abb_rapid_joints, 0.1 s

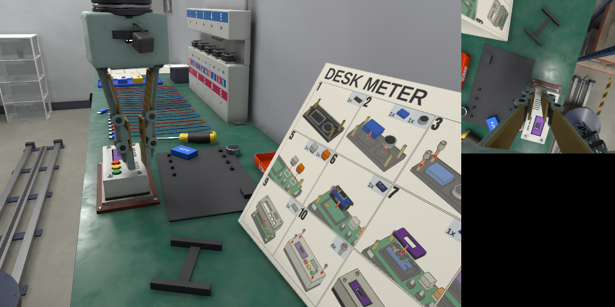R joints -17 41 103 0 36 49, 771 224 95, 0 0 -100, -52 -85 0, 18. Torso joints 146. Base. Camera 1214 -178 346, -48 79 -40, 85 52 1
MoveAbsJ [-16.9,40.9,102.7,-0.2,36.4,48.6], vmax, fine, tool0;
g_MoveTo 17.6;
Set_torso [146.2];
Set_base [0.0,0.0,0.0];

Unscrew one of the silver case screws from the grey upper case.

MoveAbsJ [-16.9,41.5,102.8,-0.2,35.8,48.6], vmax, fine, tool0;
Set_base [0.1,0.0,0.0];
